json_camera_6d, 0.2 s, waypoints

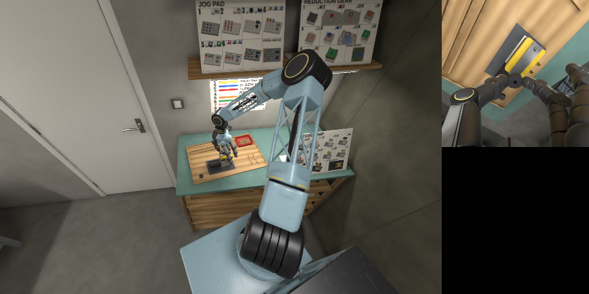R 4 24 1131, 1 66 75, 78 47 -42, 21, tips 0 -23 176, 30 94 176, 0 21 178, -30 94 176. Camera 1917, 0 -66 -75
{"arm": {"position": [0.004, 0.024, 1.131], "rotation": [0.631, -0.584, 0.511, 0.776, 0.470, -0.420], "gripper": 0.021, "thumb": [0.000, -0.023, 0.176], "index": [0.030, 0.094, 0.176], "middle": [0.000, 0.021, 0.178], "ring": [-0.030, 0.094, 0.176]}}

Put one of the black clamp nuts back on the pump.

{"arm": {"position": [0.004, 0.026, 1.134], "rotation": [0.631, -0.584, 0.511, 0.776, 0.470, -0.421], "gripper": 0.006, "thumb": [0.000, -0.014, 0.172], "index": [0.030, 0.095, 0.176], "middle": [0.000, 0.006, 0.172], "ring": [-0.030, 0.094, 0.176]}}
